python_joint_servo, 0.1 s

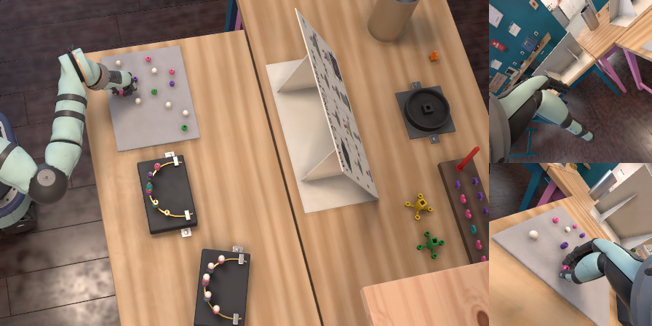R joints 70 68 -54 121 79 -99 107, 537 -210 13, 0 0 -100, 99 -13 0, 7, tips 13 30 105, 20 51 105, 5 49 105. L joints 108 75 -45 104 131 -128 98, 513 226 314, 0 0 -100, -100 0 0, 81, tips 13 10 103, 18 -89 104, 3 -90 105. Torso joints 162. Base. Camera 340 -1145 1874, 21 32 -92, 93 -34 9
right.servo_j([1.224, 1.192, -0.948, 2.120, 1.373, -1.734, 1.866])
right.gripper.move(0.007)
right.move_thumb(0.013, 0.030, 0.105)
right.move_index(0.020, 0.051, 0.105)
right.move_middle(0.005, 0.049, 0.105)
left.servo_j([1.890, 1.314, -0.786, 1.818, 2.287, -2.230, 1.718])
left.gripper.move(0.081)
left.move_thumb(0.013, 0.010, 0.103)
left.move_index(0.018, -0.089, 0.104)
left.move_middle(0.003, -0.090, 0.105)
torso.move(0.162)
base.move(0.000, 0.000, 0.000)

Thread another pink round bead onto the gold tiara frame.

right.servo_j([1.226, 1.192, -0.948, 2.120, 1.374, -1.736, 1.867])
right.gripper.move(0.000)
right.move_thumb(0.014, 0.042, 0.101)
right.move_index(0.019, 0.046, 0.104)
right.move_middle(0.005, 0.044, 0.103)
